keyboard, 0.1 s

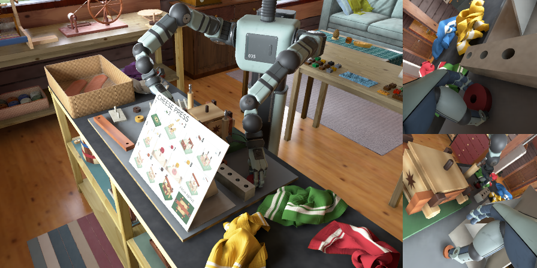R -144 661 1178, 0 100 0, 74 0 -67, 60, tips 12 3 104, 20 76 105, 5 76 106, -8 34 55. L 185 786 898, 0 100 -1, -21 1 98, 47, tips 13 -9 105, 20 -69 105, 5 -68 105, -8 -34 53. Base. Camera 1633, 0 55 84, 100 0 0

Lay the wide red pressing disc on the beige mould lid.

R> a13 f8 w14 e2 L> x15
